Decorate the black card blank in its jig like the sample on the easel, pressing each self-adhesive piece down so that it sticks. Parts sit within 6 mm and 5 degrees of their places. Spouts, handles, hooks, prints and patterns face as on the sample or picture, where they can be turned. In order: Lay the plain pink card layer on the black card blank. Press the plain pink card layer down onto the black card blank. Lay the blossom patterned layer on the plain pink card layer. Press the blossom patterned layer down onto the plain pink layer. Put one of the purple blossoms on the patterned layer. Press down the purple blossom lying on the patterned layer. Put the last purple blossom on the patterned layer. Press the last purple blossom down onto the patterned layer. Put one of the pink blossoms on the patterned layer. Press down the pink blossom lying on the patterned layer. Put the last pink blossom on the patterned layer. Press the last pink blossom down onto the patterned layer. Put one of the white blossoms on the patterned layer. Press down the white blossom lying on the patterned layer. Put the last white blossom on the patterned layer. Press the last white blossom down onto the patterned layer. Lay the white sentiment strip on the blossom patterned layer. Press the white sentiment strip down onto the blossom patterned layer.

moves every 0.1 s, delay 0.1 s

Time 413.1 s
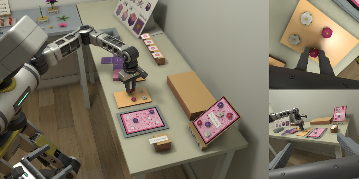C541 R438690385566507575575502434110e371748363 L494729510500600500420500440024e439674556

L497495454501488500500e521490477
L497498448500487500500
L497499446500486500500
L497499447500486500500
L497501450499487500500
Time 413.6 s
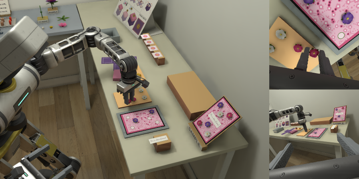C541 R438690385566507575575502434110e371748363 L493726486500600501435500424024e450671543

L497507463499490500500
L498511478500494500500
L500512491500497500500
L500510497499499500506
hold
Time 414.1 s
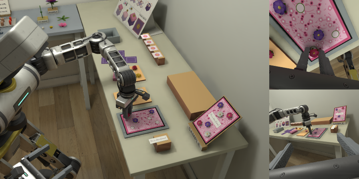C541 R438690384566507575575502434110e371748363 L491730469499600501448500415024e457672531

hold
hold
hold
L500495500
L501490502
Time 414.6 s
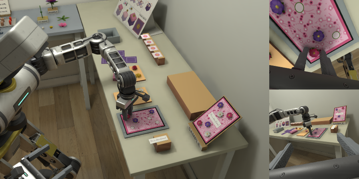C541 R438690384566507575575502434110e371748363 L491731468499600500448499415030e457672532

L505492508
L508498514
L505504511
L502507504
L500507500
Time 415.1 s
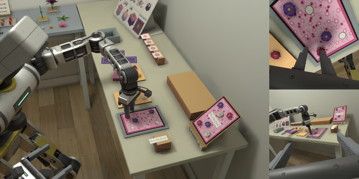C541 R438690385566507575575502434110e371748363 L494730473499600500448499415030e456672534

L500507500
L500507500
L500506500501500500500
hold
hold
L500497501
